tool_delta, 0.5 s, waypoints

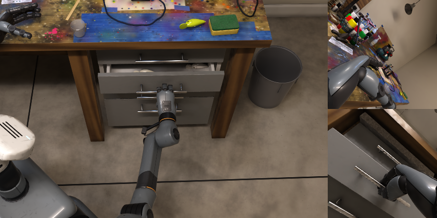R 33 1334 917, -4 58 81, -2 -81 58, 0, tips 16 42 123, 24 52 124, 6 50 123, -13 53 121. L -390 953 917, 100 -4 -2, -2 1 -100, 96, tips 17 13 122, 29 -106 124, 6 -107 125, -18 -107 121. Camera 1354, 3 85 53, 100 -3 0

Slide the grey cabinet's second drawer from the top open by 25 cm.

R497420383499500500500t504527487i499483492m500496497r500496498 L500500499500500500500
